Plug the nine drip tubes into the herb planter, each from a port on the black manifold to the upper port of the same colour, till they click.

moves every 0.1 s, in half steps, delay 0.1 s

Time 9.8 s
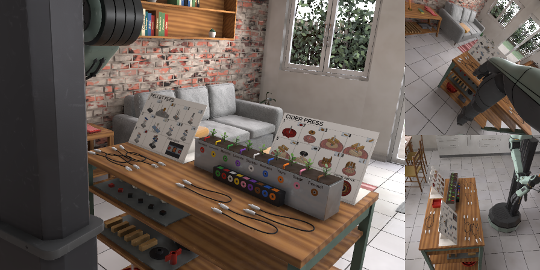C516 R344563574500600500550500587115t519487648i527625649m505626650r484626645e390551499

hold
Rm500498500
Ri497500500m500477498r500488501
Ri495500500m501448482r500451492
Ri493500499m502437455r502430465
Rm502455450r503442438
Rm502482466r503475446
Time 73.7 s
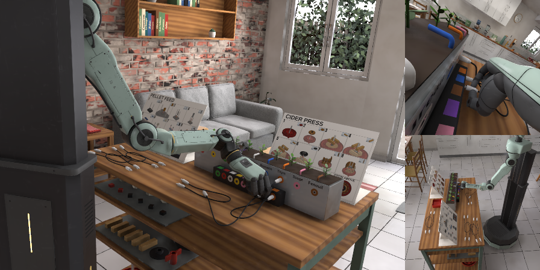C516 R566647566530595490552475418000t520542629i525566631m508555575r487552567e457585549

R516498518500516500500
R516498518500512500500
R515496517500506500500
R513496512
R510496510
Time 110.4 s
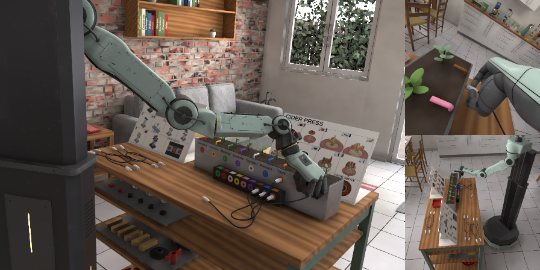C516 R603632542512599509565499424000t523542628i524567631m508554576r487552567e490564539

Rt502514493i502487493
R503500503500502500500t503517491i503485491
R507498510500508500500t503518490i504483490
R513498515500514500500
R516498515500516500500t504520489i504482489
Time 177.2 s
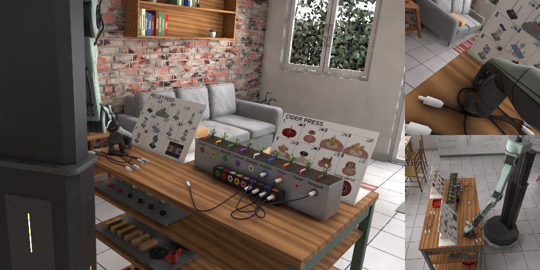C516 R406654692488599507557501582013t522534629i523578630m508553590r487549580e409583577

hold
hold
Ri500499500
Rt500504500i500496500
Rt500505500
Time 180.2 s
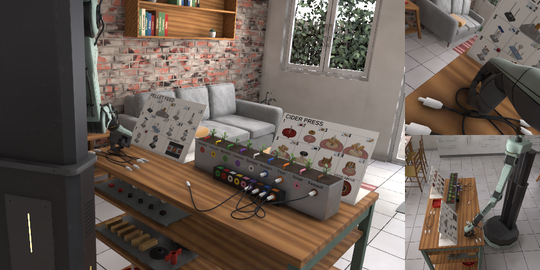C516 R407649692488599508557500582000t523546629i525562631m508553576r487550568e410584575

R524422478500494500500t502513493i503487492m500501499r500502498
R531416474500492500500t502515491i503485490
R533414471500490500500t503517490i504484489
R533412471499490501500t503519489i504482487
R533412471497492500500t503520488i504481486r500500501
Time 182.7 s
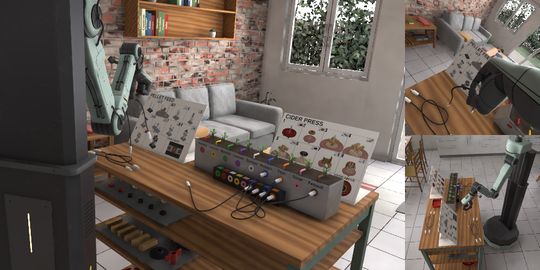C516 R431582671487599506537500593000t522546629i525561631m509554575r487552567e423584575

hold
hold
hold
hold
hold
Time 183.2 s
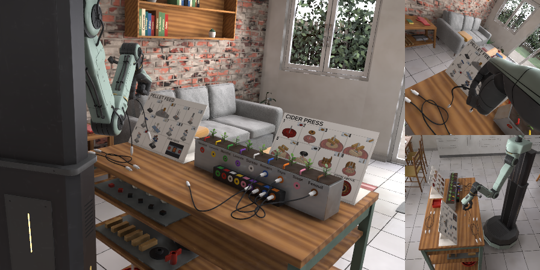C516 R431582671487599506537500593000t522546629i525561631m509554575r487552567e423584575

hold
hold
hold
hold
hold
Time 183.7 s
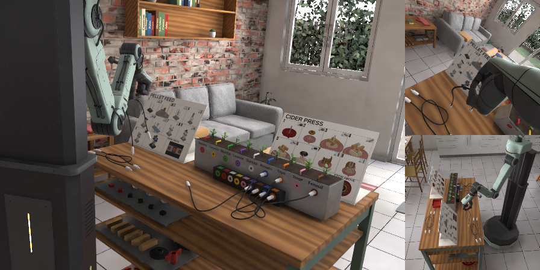C516 R431582671487599506537500593000t522546629i525561631m509554575r487552567e423584574

hold
hold
hold
hold
R503500500500498500500
R506500500500494500500
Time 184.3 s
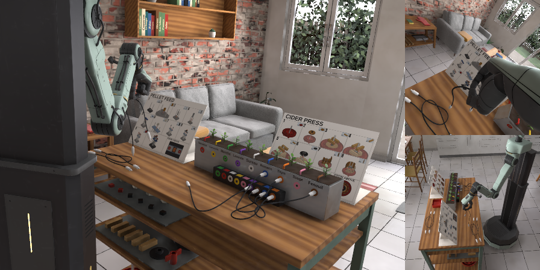C516 R431582671487599506537500593000t522546629i525561631m509554575r487552567e423584574

R510500498500492500500
R517500497500490500500
R523500497500484500500
R527500495500478500500
R535502492500474500500t501511494i502489493
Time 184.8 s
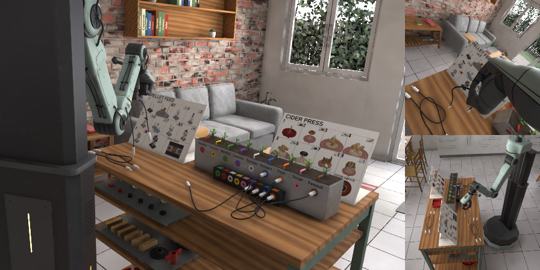C516 R436582670487599504526499597000t522546629i525561631m509554575r487552567e427583575

R541506492499470501500t502513492i503487491
R544512489500468503500t502515491i503486490
R545520488501466501500t502517490i503484489
R545530482500468500500t502519489i504483487
R543536475500470500500t503521487i505481485
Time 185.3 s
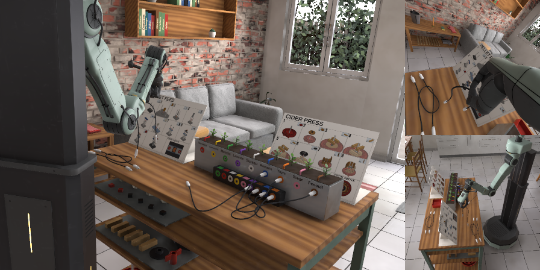C516 R447586667486599500495500600000t522546629i525561631m509554575r487552567e437582573

R539542468500474500500
R536546462500478500500
R533552454500484500500
R530558448499488499500
R524564443t502519488i504482487
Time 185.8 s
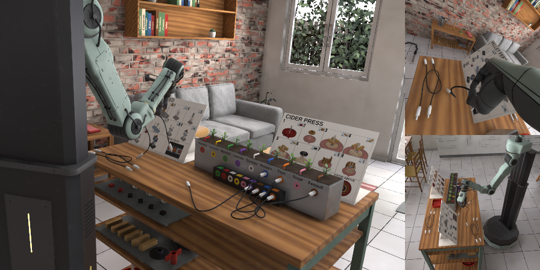C516 R458599656486599497474500597000t523546629i525561631m509554575r487552567e440586564

R520570439500498500500t502515491i503486490m500500499r499500499
R518570435499498501500t501512494i502489493
R518568432t501511494i502490493
R518570432499500499500
R520572433m500500501
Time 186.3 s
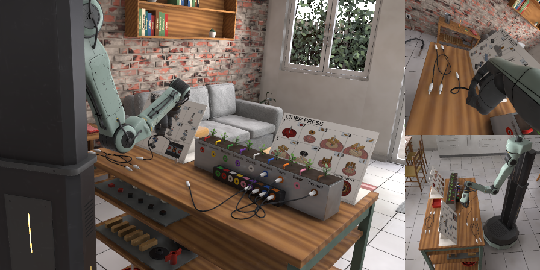C516 R464618639486599496472500596000t523546630i526561631m509554575r486552567e435593548

R518572437r500500501
R516570440500500500500
R516568443
R516566449
R512560456i502489493
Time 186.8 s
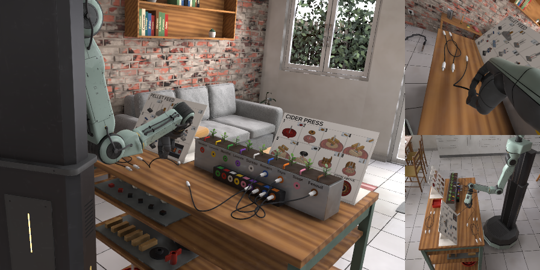C516 R469638622486599496472499596000t523546630i526561631m509554576r486552567e429596536

R509554462
R508544469i502490493
R508536474
R505528480
R504522484
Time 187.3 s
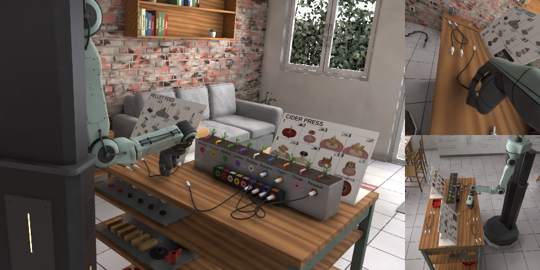C516 R471651612486599496472500596000t524546630i528561631m509554576r486552567e426597532

R504514490
R501508496
hold
hold
hold
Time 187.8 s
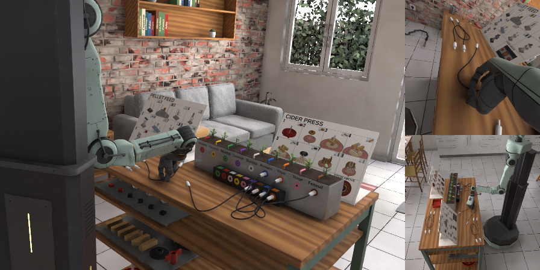C516 R472654611486599496472500596000t524546630i528561631m509554576r486552567e426597532

hold
hold
Rt499510495
Rt498501498i498499497m500499504r501498503
Rt498486502i497516502m500499507r501499506
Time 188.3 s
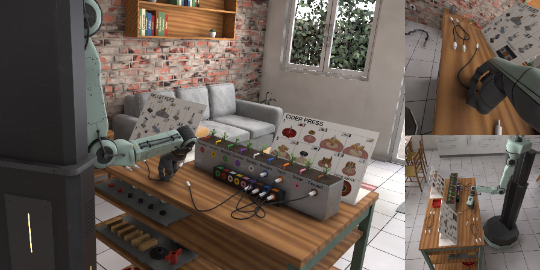C516 R472654611487599496472500596000t524546630i528561631m509554576r486552568e426597532

Rt497476503i496526503m499499511r501497509
Ri495525503m499500507r500499507
Rt498486501i496516500m500500507r500499506
Rt500491500r500499503
Rt500494500i499504500r500499502
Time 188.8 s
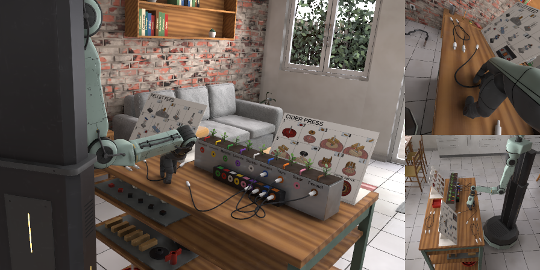C516 R472653611487599496472500596030t521522632i521590633m508553589r487549579e426597532

hold
Rt499498501
hold
Rt500499501
Ri500501500
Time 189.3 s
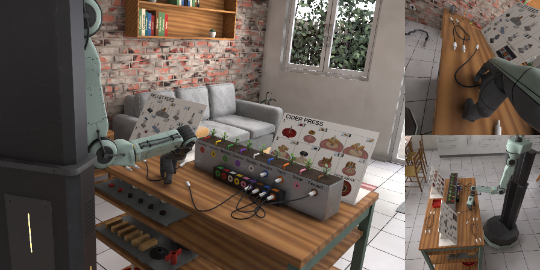C516 R472653611487599496472500596035t521519632i521592633m508553590r487548580e426597532

hold
hold
Rt500500501i500499500
R499498499
R499486499
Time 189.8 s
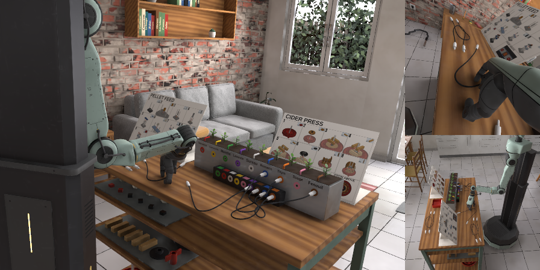C516 R472653611487599496472500596034t521519632i521593633m508553590r487548580e426597532

R500470500
R500452500t500501499
R500444500
R500450500
R500464500
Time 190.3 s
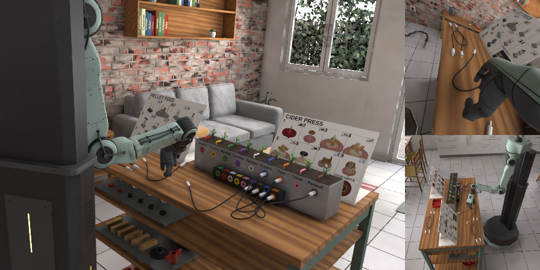C516 R472642611487599496472500596033t521520632i521592633m508553590r487548580e426597532

R501482501
hold
hold
hold
R502500504500510500500t501502497i501498497
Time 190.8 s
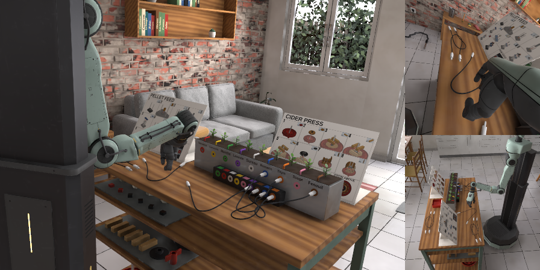C516 R472639611487599496472500596033t521520632i521592633m508553590r487548580e427597532

R504500510499520501500t501506497i501494497
R505502515500530503500t501509498i501492498
R506502520500540503500t501511499i501490499
R506502522500546503500i501495500
R506502525501550501500i500495500
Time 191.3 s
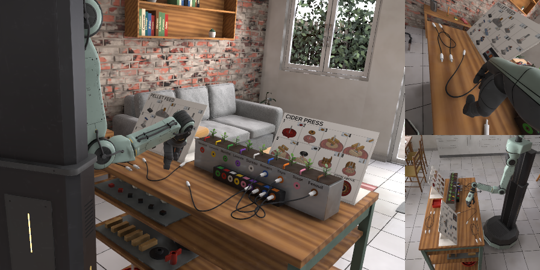C516 R473639615483599499499501600017t522531629i523582630m508553590r487548580e423597530

R506504525501552501500t500499500i500497500
R508504524501552501500t500499500
R506504525501552501500t500501500i500499500
R506502525503554500500t500502499i500497499m500500499r500500499
R508502527504554501500t500501500i500500501r500501500
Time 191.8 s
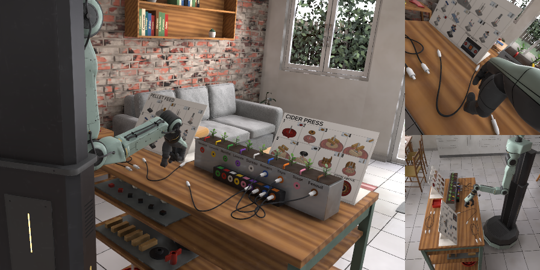C516 R475640622483598508547501588013t522533629i523578630m508553590r487548580e417598526

R506504525503552503500t500501500i500501500r500500501
R506502525501550501500i500501500r500500501
R506502525503550500500m500500501
R505504527503552500500
R505504527503552500500
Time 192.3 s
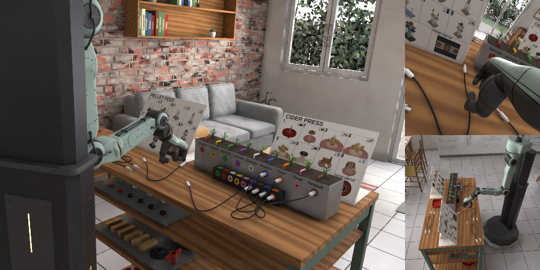C516 R477641630487597518584501555011t522535628i523578630m508553590r487548580e417598527

R505502527503552500500
R505502527503552500500
R505502527503552500500
R505502530503552500500
R505502530503552500500
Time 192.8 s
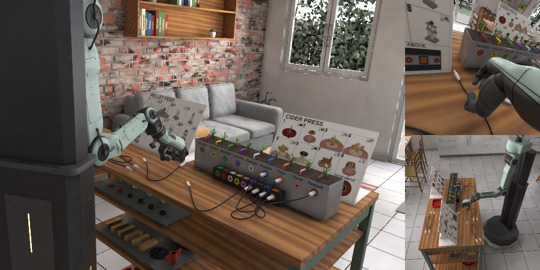C516 R479641638498597525600500507011t522535628i523578630m508553590r487548580e421597538

R505504527503552500500
R505504527503550500500
R505502527503548500500
R505500524501542499500
R502500518501532499500
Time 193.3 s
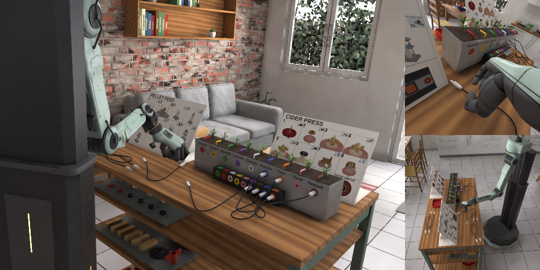C516 R481642645511596526592500460011t522535628i523578630m508553590r487548580e424592557

R502500513500522500500
R502500507500514500500
hold
R501500501500502500500
hold
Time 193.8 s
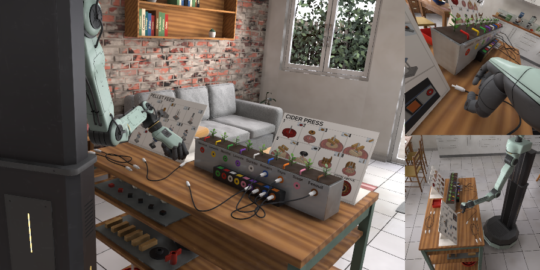C516 R481642648516596525584500446011t522535628i523578630m508553590r487548580e425589563

R500500500
hold
hold
R507508507501498499500
R517518514504498498500
R524526521507498496500
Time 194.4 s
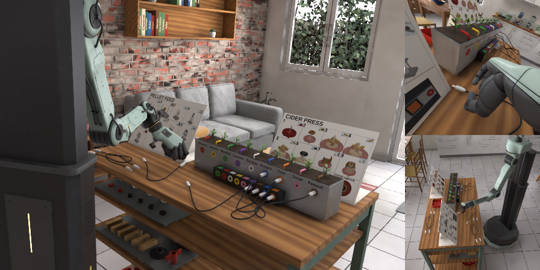C516 R483644649516595525585500447011t522535628i523578630m508553590r487548580e425589564

R526532525508498494500
R519534518
R511536508504500498500
R503530503
R500520500
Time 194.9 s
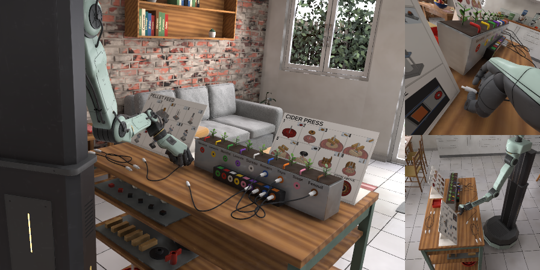C516 R488653653519594530585500447011t522535628i523578630m508553590r487548580e427587567

R500510500
hold
hold
Rt499503501i500497501
Rt499504501i500496501
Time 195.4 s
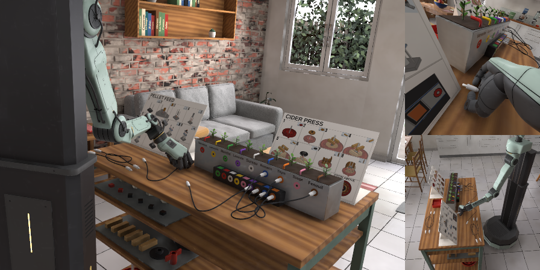C516 R488654654519593531585500447011t523535628i523577630m508553590r487548580e427587567

R501504499t500504501i501495501
Ri501495500
Rt500502500i501495500
Ri500495500
Rt499502500i500495500
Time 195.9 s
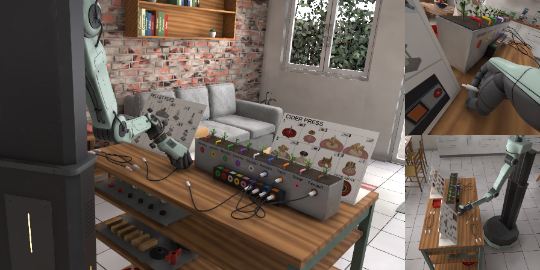C516 R488654654519593531585500447003t523540628i525570631m508553590r487548580e427587567

Rt500501499i500497498m500500499r500500499
Rt501509496i502491495m500500496r500500497
R497506500t501516492i503486491r500500496
Rt501517491i503484490m500500496r500500496
Rt502518491i503483490m500500496r500500496
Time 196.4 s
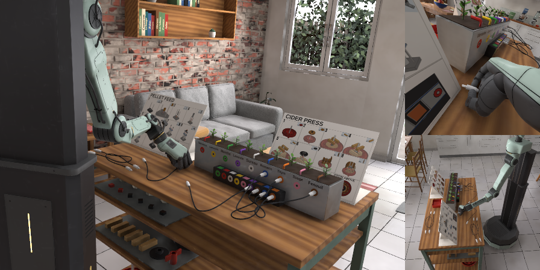C516 R488655654519593531585500447000t523541627i525567629m508553586r487548576e427587567

Rt502518492m500500496r500500497
Rm500500496r500500497
Rt502518491m500500496r500501497
R501494499
R501476499m500500497r500501497
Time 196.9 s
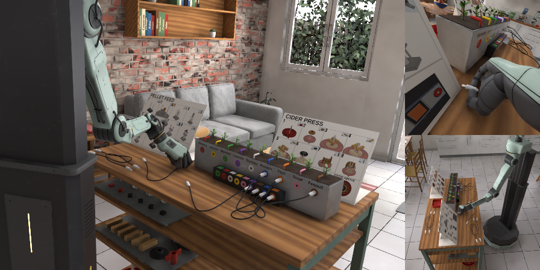C516 R488654653519593531585500447000t523542628i526567630m508553579r487549571e427587567

R505456489t502516492i502485492m500500497r500501497
R512446467497502500500t501512494i501489494m500500497r500501497
R523444444494504497500t501508496i501492496m500501497
R532446431494504497500t502510495i502490495r499502499
R541452423494502497500t502513494i502488494m500501500
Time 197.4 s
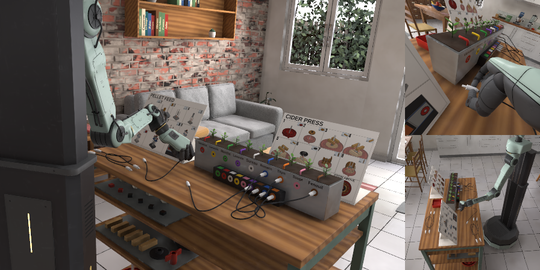C516 R493640643520594528584498446000t522541628i525567630m508554575r486551567e427591558

R546458420494502494500t502515493i503486492r500501500
R549462420493502493500t502517492i503485491
R551464418491502495500t503518490i504483489
R549466417490502496500
R546466417490502496500t503519490i504482489
